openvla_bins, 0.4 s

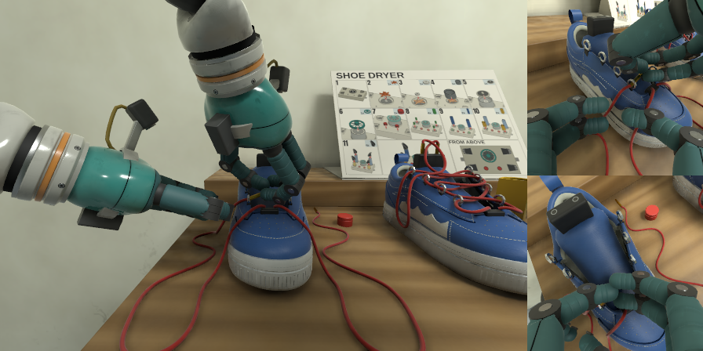R 6 20 300, 21 69 69, 86 20 -47, 0, tips 0 -6 130, 12 3 131, -12 5 131. L -56 42 289, 70 31 65, 67 5 -74, 12, tips 0 15 130, 12 -14 131, -12 -14 130. Base. Head 0 10. Camera 158, 0 -98 -17

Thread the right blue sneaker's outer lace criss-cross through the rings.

133 123 125 128 128 128 0 128 128 128 128 128 128 128 128 128 128 128 128 128 128 128 25 128 128 128 128 128 128 128 128 128 128 128 128 128 128
